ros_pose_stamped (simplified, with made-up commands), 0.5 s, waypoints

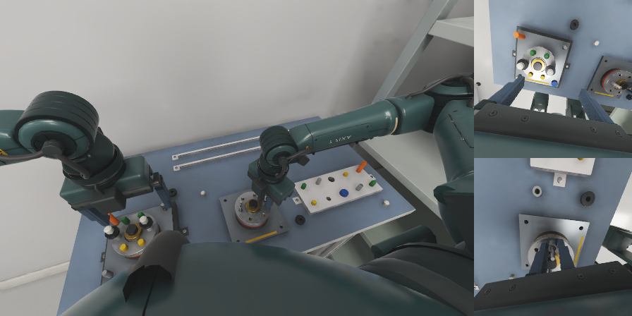R 327 -182 69, 0 0 -100, -94 -33 0, 20. L 329 109 190, 0 -1 -100, -1 -100 1, 107. Base. Camera 104 -25 532, 64 -21 -74, -32 -95 0
right_pose: {position: {x: 0.3273, y: -0.1820, z: 0.0694}, orientation: {x: 0.816, y: -0.577, z: 0.000, w: 0.001}}
right_gripper: {position: 0.0201}
left_pose: {position: {x: 0.3292, y: 0.1093, z: 0.1899}, orientation: {x: 1.000, y: -0.003, z: 0.001, w: 0.003}}
left_gripper: {position: 0.1070}
base: {forward: 0.0000, left: 0.0000, turn_left: 0.000}

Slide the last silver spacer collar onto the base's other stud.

right_pose: {position: {x: 0.3272, y: -0.1820, z: 0.0924}, orientation: {x: 0.817, y: -0.577, z: -0.001, w: 0.002}}
right_gripper: {position: 0.0247}
left_pose: {position: {x: 0.3294, y: 0.1093, z: 0.1900}, orientation: {x: 1.000, y: -0.003, z: 0.001, w: 0.003}}
base: {forward: 0.0000, left: -0.0001, turn_left: 0.000}
